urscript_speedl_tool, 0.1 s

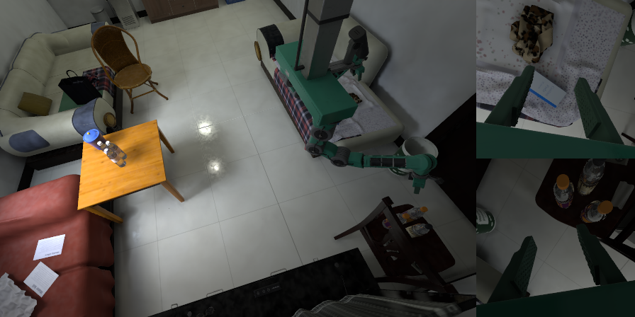R 910 1189 460, 36 92 -19, -46 0 -89, 57. L 834 1165 1392, 37 92 14, 33 0 -94, 57. Base. Camera 1990, -8 86 51, 100 9 0

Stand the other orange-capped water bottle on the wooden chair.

speedl(in_tool([-0.010, -0.002, -0.012, 0.02, 0.03, -0.04]), a=5) # right
rq_move(115) # right
speedl(in_tool([0.000, 0.000, 0.000, 0.00, 0.00, 0.00]), a=5) # left
rq_move(114) # left
set_base([0.000, 0.000, 0.00])
